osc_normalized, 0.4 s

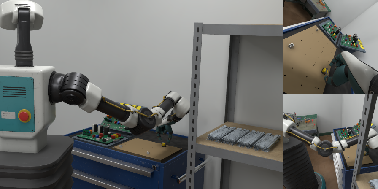R 512 -521 40, 17 -6 -98, 49 87 3, 22, tips 15 21 124, 15 73 126, 7 44 74, -10 40 66, -21 39 59. Base. Camera -1264 -537 590, 98 8 -18, 8 -100 3

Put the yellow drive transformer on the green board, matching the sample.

[-0.003, 0.003, -0.006, 0.000, 0.000, 0.000, 0.55, 0.000, 0.000, 0.000, 0.000, 0.000, 0.000, 0.000, 0.000, 0.000, 0.000, 0.000, 0.000, 0.000, 0.000, 0.000, 0.000, 0.000, 0.000]
